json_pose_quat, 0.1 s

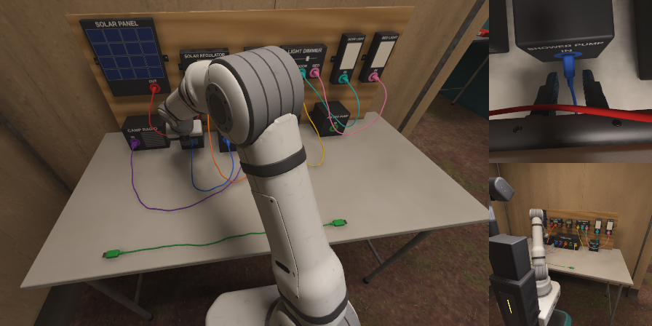R 640 252 68, 50 0 -87, 0 -100 0, 28. Base. Head -8 44. Camera 5 139 550, 71 -10 -70, -14 -99 0
{"arm": {"position": [0.640, 0.252, 0.068], "rotation": [0.002, 0.966, 0.003, 0.257], "gripper": 0.028}, "base": [0.000, 0.000, 0.000], "head": [-0.141, 0.769]}

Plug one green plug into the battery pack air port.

{"arm": {"position": [0.592, 0.254, 0.085], "rotation": [0.000, 0.966, 0.009, 0.257], "gripper": 0.033}}
